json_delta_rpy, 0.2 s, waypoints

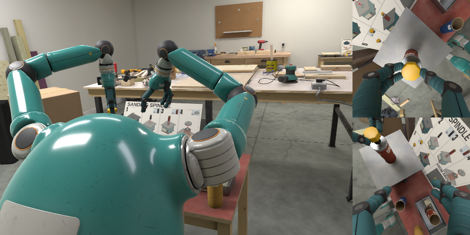R 484 99 1024, 21 40 -89, 90 -44 1, 84, tips 0 -51 145, 12 50 147, -12 50 147. L 462 282 1012, 1 0 -100, -81 -59 -1, 32, tips 0 25 145, 12 -23 146, -12 -24 146. Base. Camera -422 -381 1279, 88 38 -29, 38 -92 -6

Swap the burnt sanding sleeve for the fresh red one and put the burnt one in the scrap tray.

{"right": {"position": {"x": 0.3, "y": 0.2, "z": -0.5}, "grip": 0.67, "thumb": {"thumb_x": 0.0, "thumb_y": -0.4, "thumb_z": 0.0}, "index": {"index_x": 0.0, "index_y": 0.6, "index_z": 0.0}, "middle": {"middle_x": 0.0, "middle_y": 0.4, "middle_z": 0.0}}, "left": {"position": {"x": -0.6, "y": 1.1, "z": -0.9}, "rotation": {"roll": 0.5, "pitch": 0.5, "yaw": -25.9}, "grip": 0.14, "thumb": {"thumb_x": 0.0, "thumb_y": -15.4, "thumb_z": -5.0}, "index": {"index_x": 0.0, "index_y": 10.4, "index_z": -2.9}, "middle": {"middle_x": 0.0, "middle_y": 11.3, "middle_z": -3.2}}}
